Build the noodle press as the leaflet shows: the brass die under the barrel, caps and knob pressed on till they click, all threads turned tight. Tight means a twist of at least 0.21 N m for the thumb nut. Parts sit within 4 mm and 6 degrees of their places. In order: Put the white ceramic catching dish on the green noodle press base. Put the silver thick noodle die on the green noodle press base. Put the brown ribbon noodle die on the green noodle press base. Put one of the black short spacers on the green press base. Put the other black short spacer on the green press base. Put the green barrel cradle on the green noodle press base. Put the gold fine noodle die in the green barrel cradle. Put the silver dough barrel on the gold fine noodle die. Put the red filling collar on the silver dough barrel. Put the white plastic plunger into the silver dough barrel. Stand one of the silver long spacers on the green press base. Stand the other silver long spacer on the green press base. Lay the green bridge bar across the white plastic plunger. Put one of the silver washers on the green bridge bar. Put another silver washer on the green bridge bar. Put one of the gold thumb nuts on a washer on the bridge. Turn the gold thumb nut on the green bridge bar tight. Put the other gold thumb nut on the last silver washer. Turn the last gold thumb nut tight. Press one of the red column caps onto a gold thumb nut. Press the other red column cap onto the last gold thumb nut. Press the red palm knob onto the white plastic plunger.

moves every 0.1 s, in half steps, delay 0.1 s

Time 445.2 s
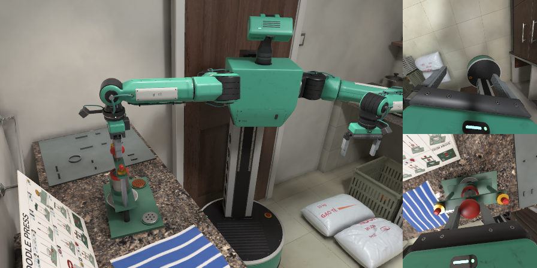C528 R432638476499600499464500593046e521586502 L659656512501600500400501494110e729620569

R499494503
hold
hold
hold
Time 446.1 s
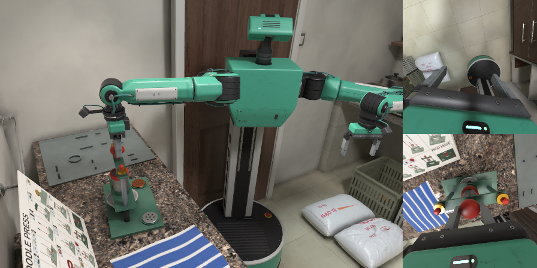C528 R432638476499600500464500593046e521586502 L659656512501600500400501494110e729620569

R499498503500500500528
hold
hold
hold
R499500503e497486505
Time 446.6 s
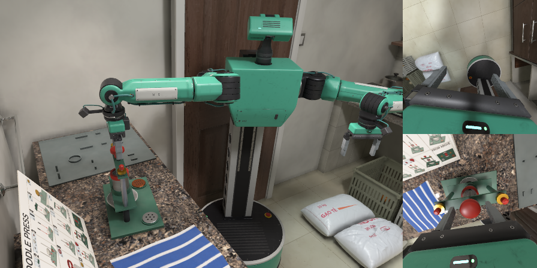C528 R432638476499600500464500593074e521586502 L659656512501600500400501494110e729620569

Re492456515
Re489434524
Re484428530
Re479432532
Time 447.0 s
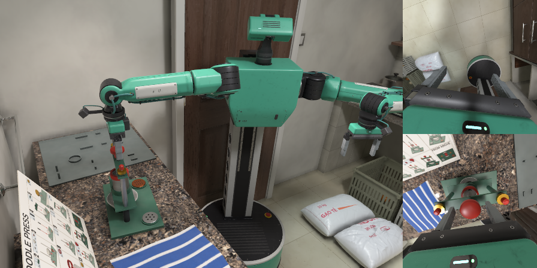C528 R432638476499600500464500593074e520577505 L659656512501600500400501494110e729620569

Re473434534
R500498500e469438535
Re465442536
R501496502e465450536
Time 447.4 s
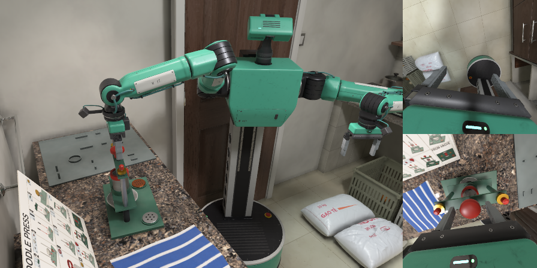C528 R432638476499600500464500593074e515562513 L659657512501600500400501494110e729620569

R499482503e479466526
R499464503
R501446502
R503432503
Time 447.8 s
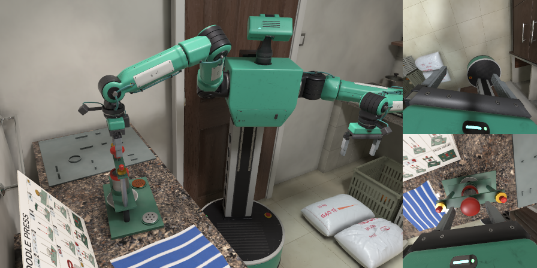C528 R432633476499600500464500593074e511552520 L659656512501600500400501494110e729620569

R516422512
R532424523
R554440538e551468534
R571460547
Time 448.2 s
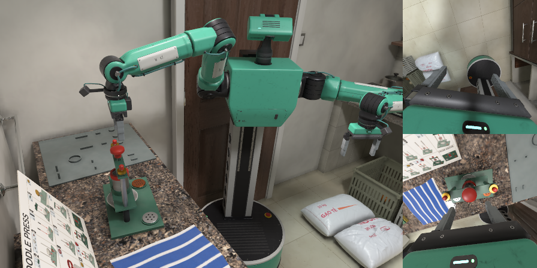C528 R436619478499600499464500593074e515548524 L659657512501600500400501494110e729620569

R576470549
R574474548
R566478542
R553482536e542480541
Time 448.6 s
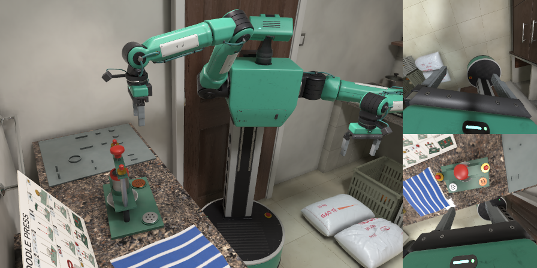C528 R452611488499600499464500593074e532542534 L659657512501600500400501494110e729620569

R538486528e519470547
R526490521e504474541
R512494513e500486521
Re499498503
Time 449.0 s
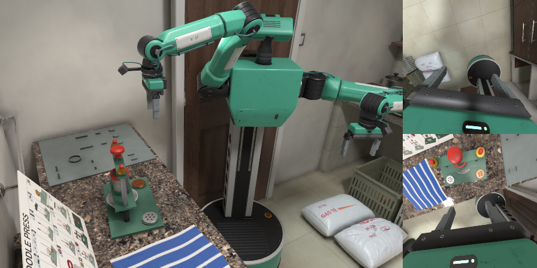C528 R461608494499600499464500593074e538537544 L659657512501600500400501494110e729620569

hold
hold
hold
hold
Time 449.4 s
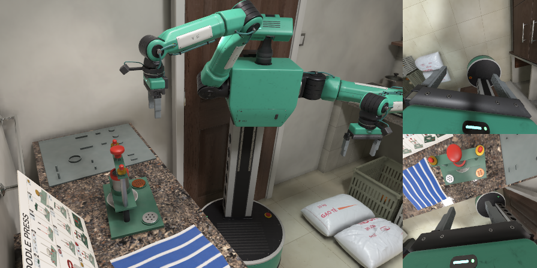C528 R462608494499600500464500593074e539536544 L659657512501600500400501494110e729620569

hold
hold
hold
hold
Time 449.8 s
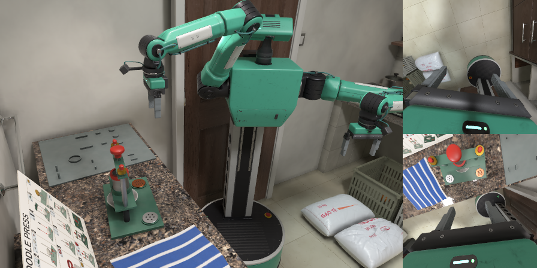C528 R462608495499600500464500593074e539536545 L659657512501600500400501494110e729620569

hold
hold
hold
hold
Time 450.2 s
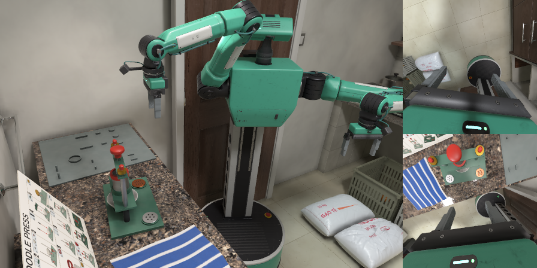C528 R462608495499600500464500593074e539536544 L659657512501600500400501494110e729620569

hold
hold
hold
hold
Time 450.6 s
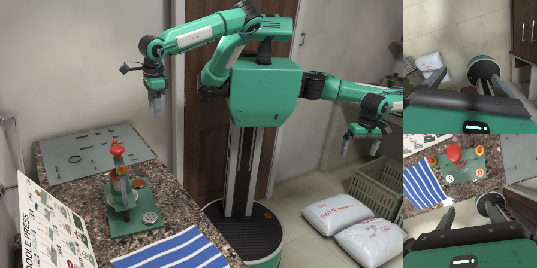C528 R462608495499600500464500593074e539536544 L659657512501600500400501494110e729620569

done
